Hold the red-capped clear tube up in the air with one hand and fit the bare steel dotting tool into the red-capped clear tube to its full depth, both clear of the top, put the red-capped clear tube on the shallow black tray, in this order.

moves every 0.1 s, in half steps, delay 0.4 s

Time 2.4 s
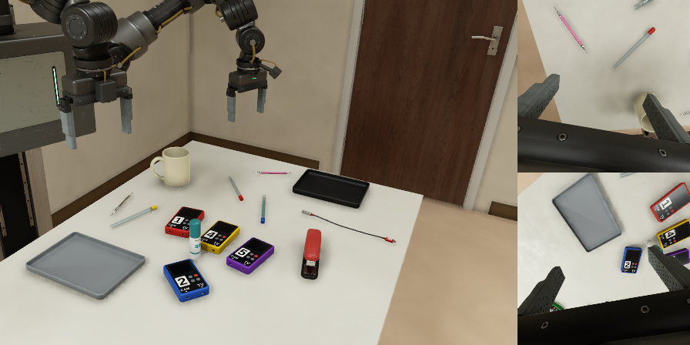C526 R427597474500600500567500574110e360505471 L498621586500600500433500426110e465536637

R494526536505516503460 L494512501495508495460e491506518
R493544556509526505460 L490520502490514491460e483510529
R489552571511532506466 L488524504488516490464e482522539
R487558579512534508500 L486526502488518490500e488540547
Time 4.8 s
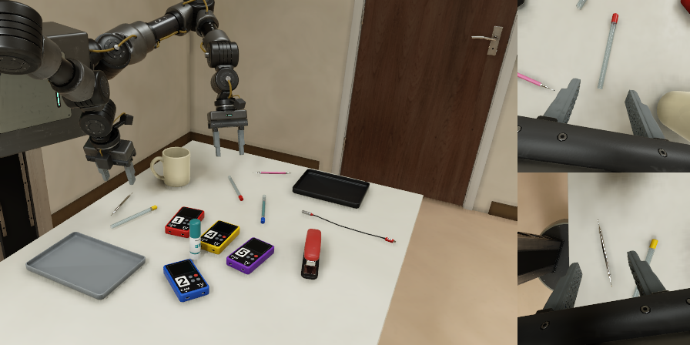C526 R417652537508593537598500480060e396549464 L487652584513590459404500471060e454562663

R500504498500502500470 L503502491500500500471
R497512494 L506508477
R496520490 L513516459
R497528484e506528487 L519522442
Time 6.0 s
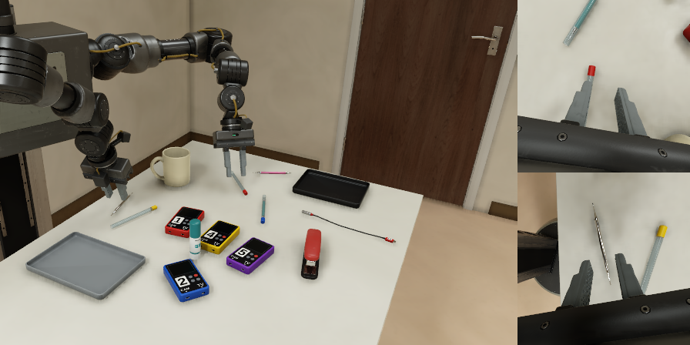C526 R416664532508593537598500479030e398562458 L494661561512590459404500471031e472590650

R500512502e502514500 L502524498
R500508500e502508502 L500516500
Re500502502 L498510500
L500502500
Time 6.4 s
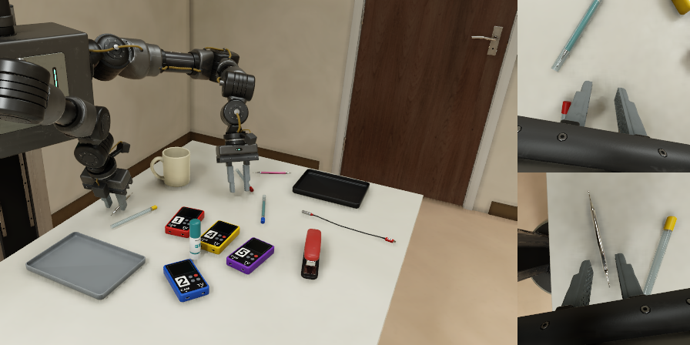C526 R415669531508593537598500479030e398569456 L496667555512591460404500471031e476601643

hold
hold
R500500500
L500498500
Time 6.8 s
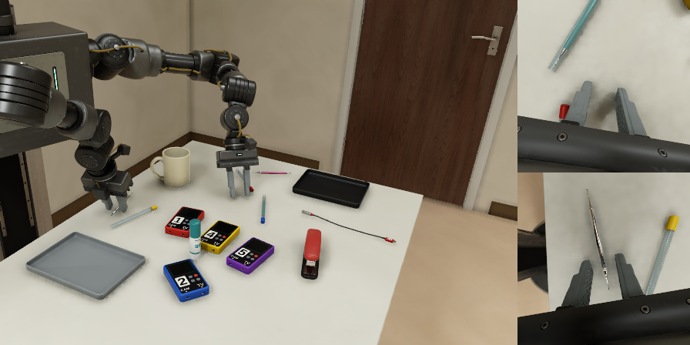C526 R415670531508593537598500479030e399570456 L496670556513591459404500470031e475601643

L500484500
L501470504
L509464519500498500500
L518468536500494500500
L527480550500492502500
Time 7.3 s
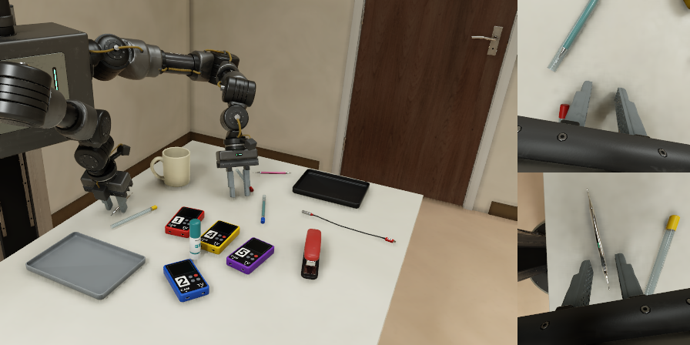C526 R416670531508593537598500479030e399570456 L496668556513591459404500470031e475601643

L528496558500494502500
L524514549500494500500
L518526534
L509530515
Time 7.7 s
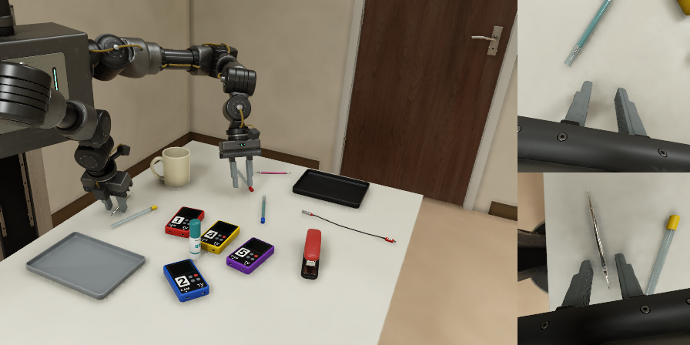C526 R415670531508593537598500479030e399570456 L499663562514591460406500467031e473594648

L503526506
L500518500
L500510500
hold
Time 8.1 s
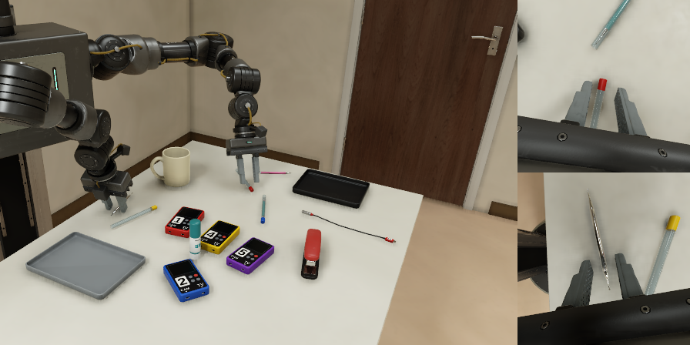C526 R415670531508593537598500479030e399570456 L503668569514591460406499465031e470589652

hold
hold
R500500500498500500469 L498500500500500500469
hold
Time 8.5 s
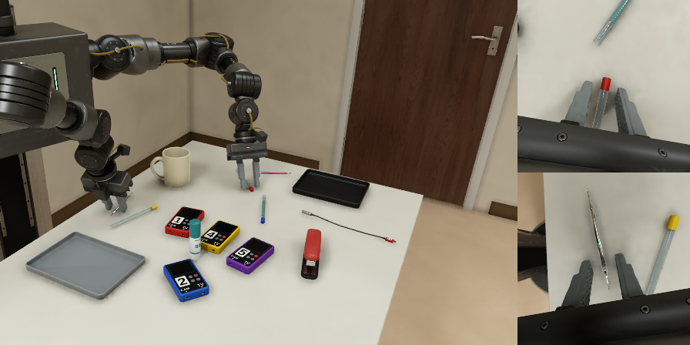C526 R415670531508593537598500479030e399570456 L503670569515591460406500465031e470590651

R498500500500500500500 L500500500
hold
hold
hold
R500500500
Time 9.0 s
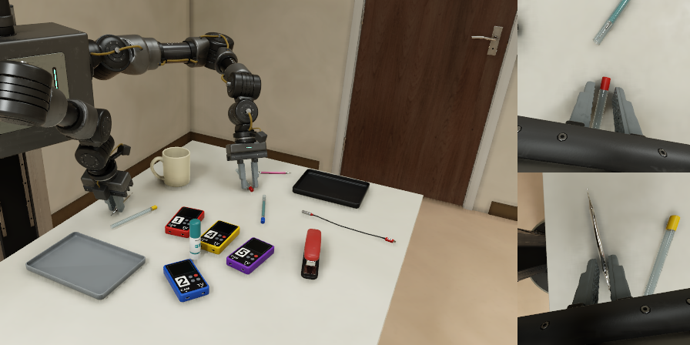C526 R415670532508593536598500479006e399570456 L503670569515591460406500465011e470590652

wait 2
R500488500 L500494500
R500474500 L498488500
R500452500 L498476500
R500434502502504502500 L500466500
R509420507508514511500 L500454498
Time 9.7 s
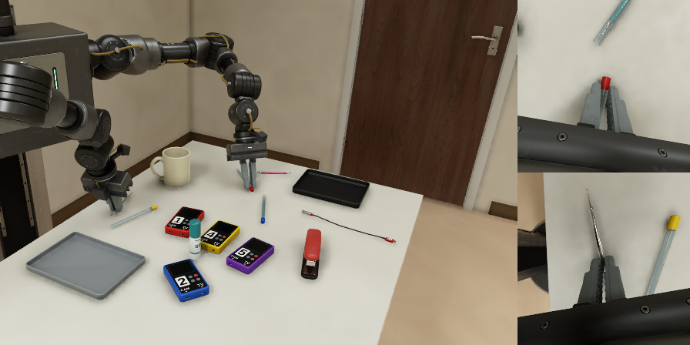C526 R415669531508593536598500479006e399569456 L503669569514591460406500465010e470590652

R520418513515528520500 L499448496502498502500
R527430518520536525500 L500446490503494506500
R528448520523540527500 L503452481506488509500
R530460519525540528500 L504464477506484513500
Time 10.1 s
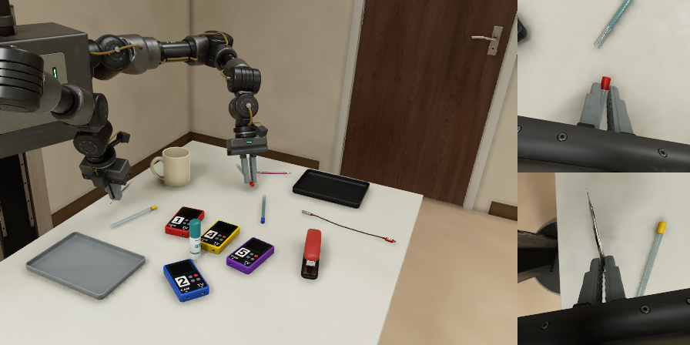C526 R417655532506592539596505473006e396561454 L503662569515591460406500465010e470588652

R532464519525542528500 L506476473509480515500e538538447
R532468519523540529500 L503488471509480515500e538512447
R532466521523540529500 L503490469508480513500e538490447
R532468519523540527500 L503494471509480515500e533474454
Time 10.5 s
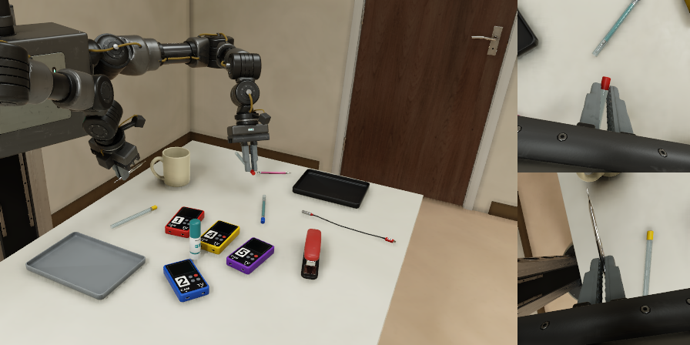C526 R422645536502586550584525453006e393561449 L503653566512592464409496458010e474592647

R532466519525542526500 L503494471509480515500e531468454
R532466519523540527500 L503496471507480515500e529470455
R532466519523540529500 L503496471506480513500e527476455
R534464519523540527500 L503496471508480513500e525472453
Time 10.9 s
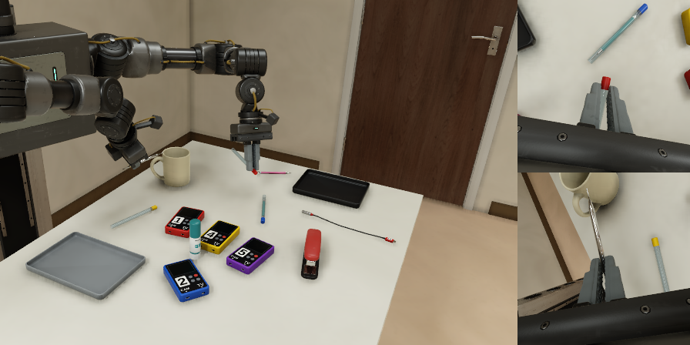C526 R428638540502578563561549438006e393568445 L504651561507595470417490445010e481592637

R534466519525542528500e497524492 L503496471508480513500e522474452
R535466516525542528500e496536490 L503494471509478515500e520474450
R535466516523542529500 L503494471507478515500e517478455
R533466517523540527500 L503496471506480513500e515480455
